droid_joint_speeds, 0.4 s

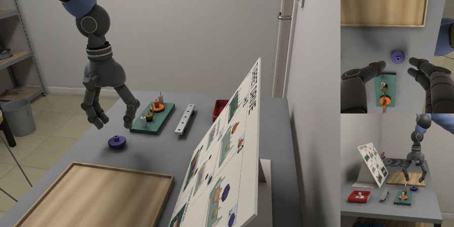R joints 128 32 -119 122 -67 22 18, 637 -123 904, 1 0 -100, -93 36 -1, 58, tips 0 -41 177, 15 39 178, -15 39 178. Torso joints 504. Base. Camera 795 -806 1282, -1 88 -48, 100 -4 -8

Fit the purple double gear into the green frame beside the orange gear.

[-0.05, 0.01, -0.02, 0.02, 0.02, -0.07, 0.01, 0.62, 0.000, 0.000, 0.000, 0.000, 0.000, 0.000, 0.000, 0.000, 0.000, 0.004, 0.000, 0.000, 0.000]
